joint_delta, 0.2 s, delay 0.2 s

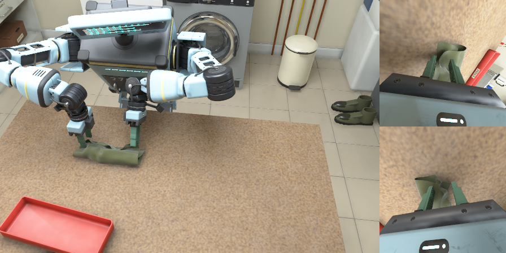R joints 146 31 -105 115 105 -80 -7, 449 -105 38, 0 0 -100, -100 5 0, 42. L joints 146 26 -105 137 66 -84 22, 437 79 38, 56 -2 -83, 83 -3 56, 32. Torso joints 277. Base. Camera 1291 380 995, -71 -8 -70, -12 99 1

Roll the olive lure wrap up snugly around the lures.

R494500496513490507513488 L493500494495490503498490 B500500500
